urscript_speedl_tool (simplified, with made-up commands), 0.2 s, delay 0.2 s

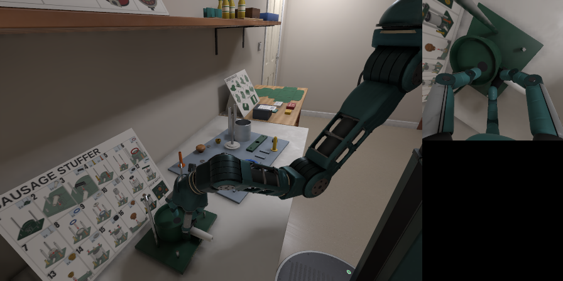R -97 481 416, -23 97 11, 86 26 -44, 37, tips 0 -34 152, 21 12 151, -20 12 151. Base. Camera 1414, -2 47 88, 100 5 0

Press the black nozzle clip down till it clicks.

speedl(in_tool([0.040, -0.001, -0.098, -0.02, 0.02, 0.11]), a=5)
rq_move(232)
set_thumb([0.000, -0.017, 0.015])
set_index([0.047, 0.028, 0.023])
set_middle([-0.048, 0.025, 0.025])
set_base([0.000, 0.000, 0.00])
